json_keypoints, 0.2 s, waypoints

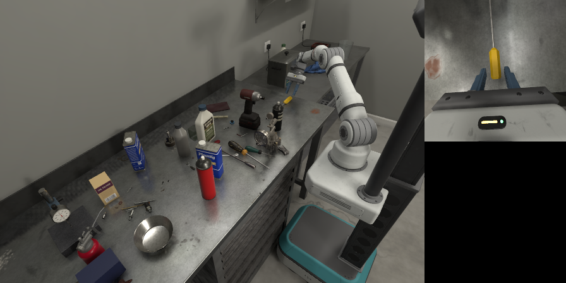R 553 -386 56, 0 55 -84, 100 0 0, 40. Base. Camera -59 950 853, 56 -53 -64, -74 -67 -10
{"arm": {"points": [553.8, -451.6, 156.7, 523.5, -386.3, 56.2, 583.5, -386.1, 56.1]}, "base": [0.0, 0.0, 0.000]}

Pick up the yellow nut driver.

{"arm": {"points": [553.8, -451.3, 153.4, 523.7, -386.2, 52.6, 583.7, -386.1, 52.6]}}
